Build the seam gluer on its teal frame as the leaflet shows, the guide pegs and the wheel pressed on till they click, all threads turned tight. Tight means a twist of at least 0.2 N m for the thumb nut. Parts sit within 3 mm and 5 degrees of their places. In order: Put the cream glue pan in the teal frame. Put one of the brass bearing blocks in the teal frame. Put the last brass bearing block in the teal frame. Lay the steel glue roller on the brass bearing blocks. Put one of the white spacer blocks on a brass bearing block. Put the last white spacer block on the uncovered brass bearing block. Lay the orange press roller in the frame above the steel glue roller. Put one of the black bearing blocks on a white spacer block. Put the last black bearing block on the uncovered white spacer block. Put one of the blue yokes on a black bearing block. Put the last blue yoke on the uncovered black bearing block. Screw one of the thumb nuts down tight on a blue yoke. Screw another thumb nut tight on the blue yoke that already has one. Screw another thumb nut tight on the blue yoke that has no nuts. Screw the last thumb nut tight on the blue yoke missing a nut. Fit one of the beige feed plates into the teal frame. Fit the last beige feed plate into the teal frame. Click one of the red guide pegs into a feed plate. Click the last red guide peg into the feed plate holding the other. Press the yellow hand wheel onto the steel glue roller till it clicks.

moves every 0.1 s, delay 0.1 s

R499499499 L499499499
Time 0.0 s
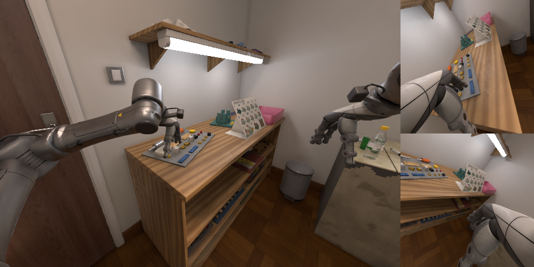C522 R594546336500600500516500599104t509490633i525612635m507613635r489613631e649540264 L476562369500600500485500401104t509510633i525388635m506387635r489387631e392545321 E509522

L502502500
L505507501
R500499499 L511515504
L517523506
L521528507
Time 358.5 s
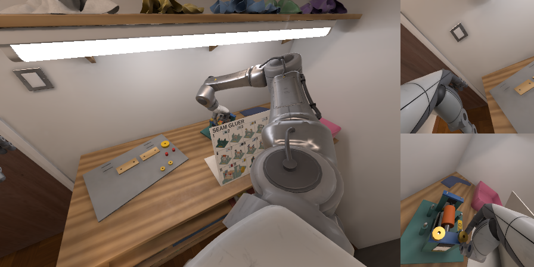C541 R533626418500600499594500533011t516531632i517569634m507548568r489547560e572536364 L375572305500600500570500428104t509510633i525388635m506387635r489387631e360548207 E456541

R501498498501501500500
Ri500499499
hold
R500499499500497500500
R499498502500483500500t500501500
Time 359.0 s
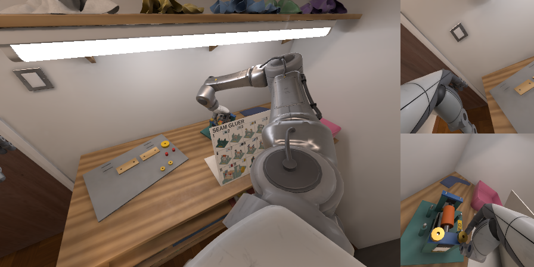C541 R534626418500600500594500533011t515531632i517568633m507548568r489547560e572536364 L375572305500600500570500428104t509510633i525388635m506387635r489387631e360548207 E456541

R498498504500470500500i500501501m500499512r500497510
R498498502500463500500t500507500i501496500m500499508r500497507
R499498500500465501500t501513498i502489498m500500503r500499502
R500498499501479501500t501512497i502488496m500500497
Rt500510498i501490498m500500497
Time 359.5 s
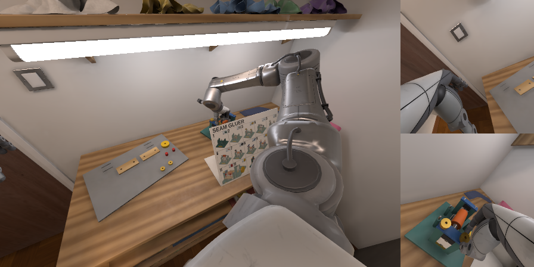C541 R533625419500600500565500576009t516533633i517568634m507547574r489545565e581532360 L375571305500600500570500428104t509510633i525388635m506387635r489387631e360548207 E456541

R499499499500499500500t500506499i500494499m500500497r500501497
Rt500504499i500496499m500500497
Rt500502499i501497499m500501497
Rt500501500i501498500m500501500r500500501
Rt500503499i501496499m500500502r500499502
Rt500510498i501490497
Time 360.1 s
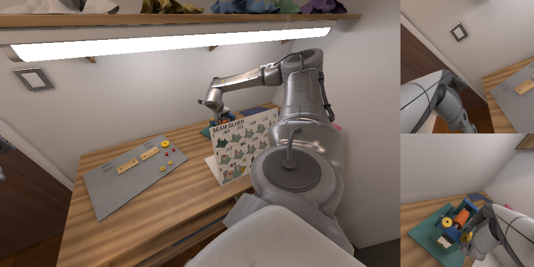C541 R533625419500600500564500577011t515532634i517569635m507548570r489546563e581532359 L375572305500600500570500428104t509510633i525388635m506387635r489387631e360548207 E456541

R499498499t501518495i502482494m500500501r500499500
Rt502519494i503481493m500500498r500501498
Rt501519494i503480493m500500497
Rt501519494r500501498
Rt501519494m500501498r500501498
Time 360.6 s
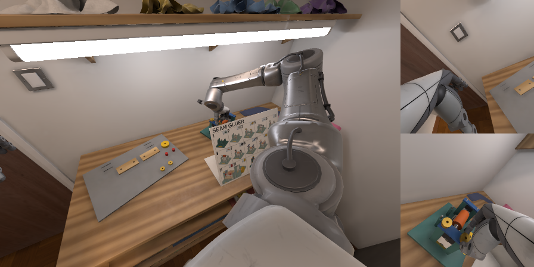C541 R533625420500600499564500577008t516533634i517567634m507548570r489546562e581532359 L375571305500600500570500428104t509510633i525388635m506387635r489387631e360548207 E456541

Rt501520494
Rt501520494
Rt503527490i505474489
Rt503531488i506470487
Rt504535485i506466484
Rt504538482i506463480
Rt504534485i507467484m500500499
Rt504538481i507463480
Rt505542478i508460477
R500498498501502500500t505542478
R500498499501511500500t505541479i508459477
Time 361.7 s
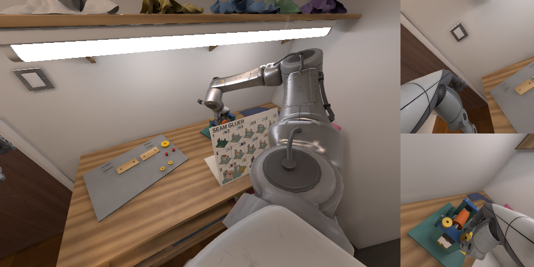C541 R533625419500600500564500577007t516534633i517567635m507549567r489547560e581532359 L375571305500600500570500428104t509510633i525388635m506387635r489387631e360548207 E456541

R500498499500520500500t505541479
R499498499500525500500t505541479
R499499499500523500500t505541479
R499498499500515500500t505541479
Rt505542479
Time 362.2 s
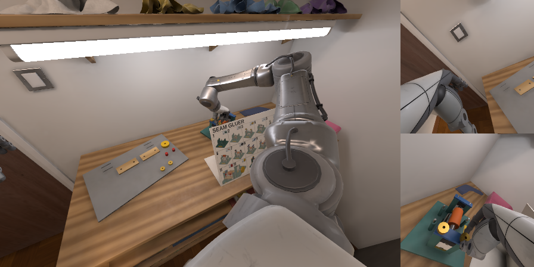C541 R532625419500600500586500552008t516534634i518568635m507549567r489547560e575535363 L375572305500600500570500428104t509510633i525388635m506387635r489387631e360548207 E456541

Rt505541479
Rt505542479
R500499499500504500500t505542478
R500498499500513500500t505541478
R500498499500521500500t505542479
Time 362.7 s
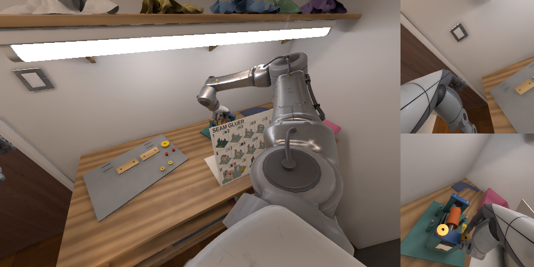C541 R532625419500600500590500544008t516534634i518568635m507549567r489547560e573536364 L375571305500600500570500428104t509510633i525388635m506387635r489387631e360548207 E456541

R499499499500516500500t505542478
Rt506542479
Rt506542478
Rt505540479
R502498495500504500500t505539479i508459476
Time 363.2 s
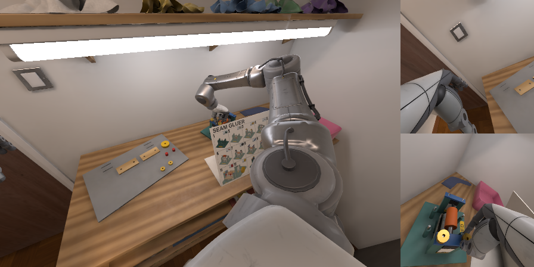C541 R532625420500600500595500532006t516536633i517568635m507549567r489547560e571537364 L375572305500600500570500428104t509510633i525388635m506387635r489387631e360548206 E456541

R502498495500513500500t505539480
R501498495499520499500t505539480e483506506
R501498495499515499500t505539480
Rt505539479i507460477
Rt505539479
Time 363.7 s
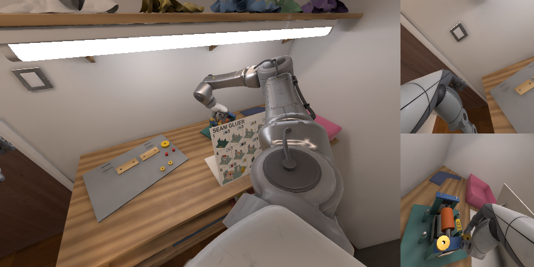C542 R532625420500600500599500512005t516536633i518566634m507549567r489547560e567538365 L375572304500600500570500428104t509510633i525388635m506387635r489387631e360548206 E456541

Rt505539479
R500498497500500500500t505539479
Rt505539480
Rt505538480
Rt505538480
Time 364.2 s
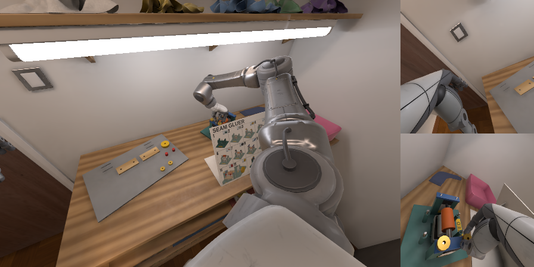C541 R532625420500600501599500512004t516537633i518566634m507549567r489547560e566539366 L375571305500600500570500428104t509510633i525388635m506387635r489387631e360548206 E456541

R500498498500500500500t505538480
Rt505538480
Rt505538480
Rt505537481
Rt505534484i506464481
Rt502516494i502483493
Rt500500499i501500500
Rt500500499i500501500
Rt500500499
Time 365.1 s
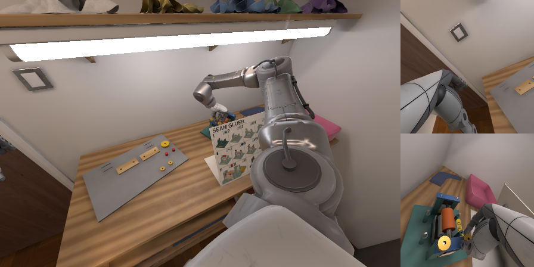C541 R532625421500600501599500512007t516535632i519568634m507549567r489547560e566539366 L375571305500600500570500428104t509510633i525388635m506387635r489387631e360548207 E456541

Rt500500501i499500500
Rt500499500i500500499
Rt500498500i500502500
Rt499497500
Rt500498500
Ri500501500
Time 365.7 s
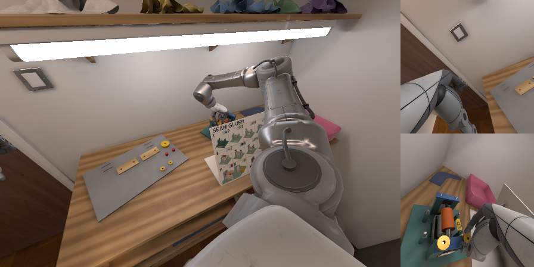C541 R532625421500600501599500512012t516532633i518571635m507549567r489547560e566539366 L375571305500600500570500428104t509510633i525388635m506387635r489387631e360548207 E456541

hold
R501499496500497500500t500501500i500500499
R502498492499492500500t499497500i499501500m500499505r500498504
R503497491500488500500t499497501m500499506r500498505
R503497493500486500500t500502500i499499500m499499512r500498510
R502498495500482500500t501518496i501485496m499499506r500499505
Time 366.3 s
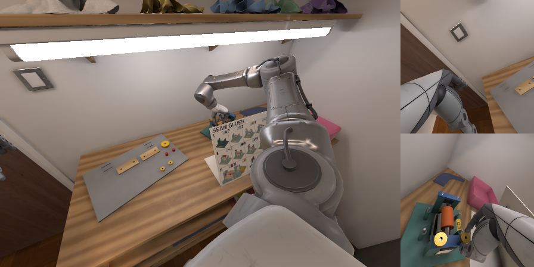C541 R533625419500600500597500525014t515529633i517572634m507547572r489545565e570537365 L375571305500600500570500428104t509510633i525388635m506387635r489387631e360548207 E456541

R500498497500478500500t503530489i504473490m499500500r500500499
R500498498500482500500t503527490m500500497r500500497
R500498499t501519494i502482494m500500497r500500497
Rt500511497i500488497m501500497r500501497
Rt500506499i500493499m500500497
